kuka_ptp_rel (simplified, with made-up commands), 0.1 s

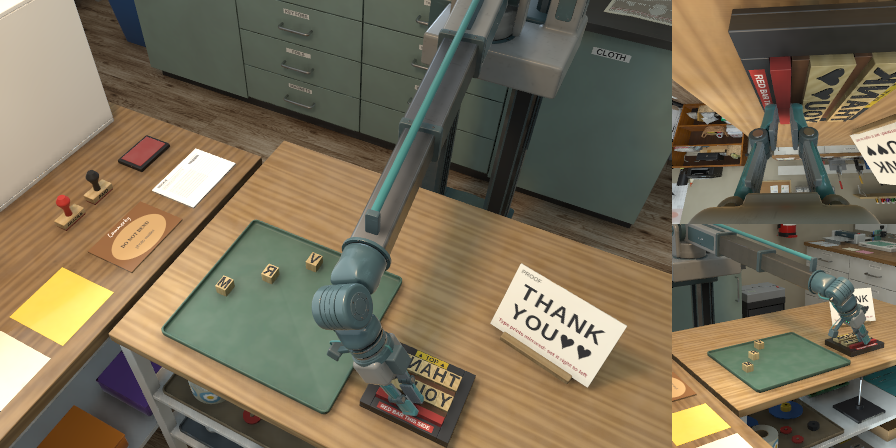R joints -5 84 252 251 35 -83 91, 1002 213 44, -1 57 -82, -100 0 0, 13. Torso joints 696. Camera 1484 329 997, -60 -32 -73, -47 88 0

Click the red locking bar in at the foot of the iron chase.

PTP_REL {A1 0.00, A2 -0.13, A3 0.3, A4 0.3, A5 0.01, A6 0.09, A7 -0.07}
GRIP(0.0)
